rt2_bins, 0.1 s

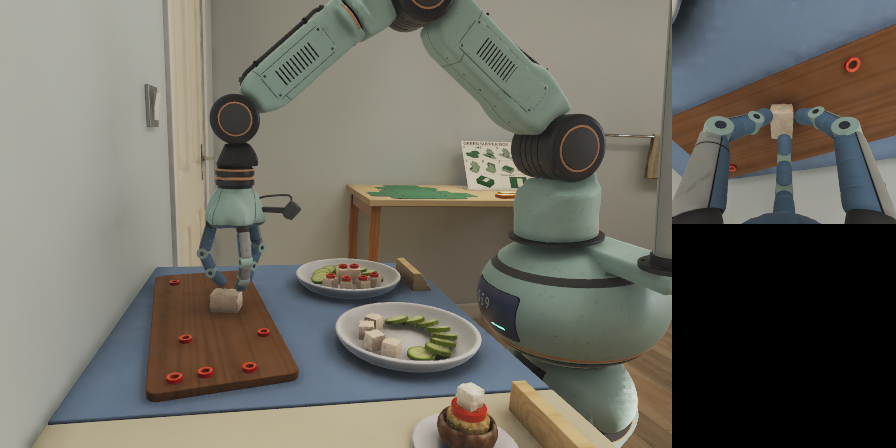R 554 44 67, 0 0 -100, 67 75 0, 31, tips 0 -23 147, 20 11 146, -20 12 146. Base. Camera 525 780 309, -17 -96 -20, -98 17 3

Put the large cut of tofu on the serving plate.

0 133 126 126 128 128 128 200 128 128 128 128 128 128 128 128 128 128 128 128
